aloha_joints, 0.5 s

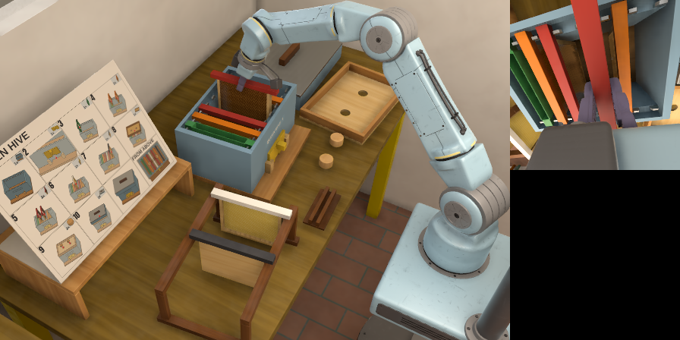R joints 22 42 19 74 -27 57 -23, 712 -110 216, 30 3 -95, 8 -100 0, 19. Torso joints 466. Camera 94 917 1125, 34 -61 -72, -87 -49 0
[0.379, 0.732, 0.338, 1.290, -0.464, 0.997, -0.394, 0.27, 0.466]

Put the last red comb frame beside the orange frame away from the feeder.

[0.377, 0.769, 0.327, 1.352, -0.446, 0.880, -0.348, 0.19, 0.466]
